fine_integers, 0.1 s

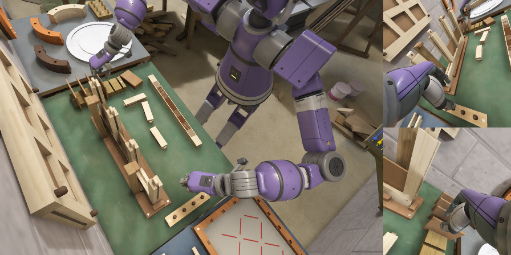R 406 -440 140, 7 -1 -100, 97 -24 7, 9, tips 15 30 124, 16 64 126, 6 44 74, -10 40 66. L 454 204 183, 0 0 -100, -50 86 0, 46, tips 15 -16 125, 23 -77 126, 7 -77 125, -10 -40 66. Base. Camera 689 253 927, -45 -26 -85, -70 70 15
40583,-44004,14018,24322,19004,775,888,1545,2974,12427,1557,6362,12563,581,4363,7412,-1006,4044,6578,45376,20387,18319,8207,-30316,9,4586,1465,-1637,12483,2349,-7731,12554,666,-7715,12541,-982,-4040,6584,0,0,0

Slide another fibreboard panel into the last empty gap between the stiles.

40777,-44603,13354,24279,19016,777,873,1552,2985,12429,1536,6372,12482,569,4365,7424,-1005,4043,6588,45396,20401,18305,8205,-30313,3,4616,1462,-1640,12487,2344,-7714,12552,668,-7710,12544,-981,-4023,6517,2,1,0
